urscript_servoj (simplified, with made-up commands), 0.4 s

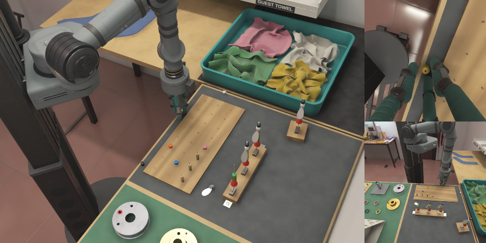R joints 71 -97 71 109 16 0 89, 398 -10 816, 0 0 -100, 98 19 0, 26. Torso joints 906. Base. Camera 185 -996 1908, 14 64 -75, 95 -31 -9
servoj([1.2364, -1.6869, 1.2350, 1.9071, 0.2854, -0.0038, 1.5482])
rq_move(203)
set_torso([0.906])
set_base([0.000, 0.000, 0.0000])

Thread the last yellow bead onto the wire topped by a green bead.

servoj([1.2503, -1.6381, 1.1501, 1.9891, 0.2588, -0.0012, 1.5109])
rq_move(242)
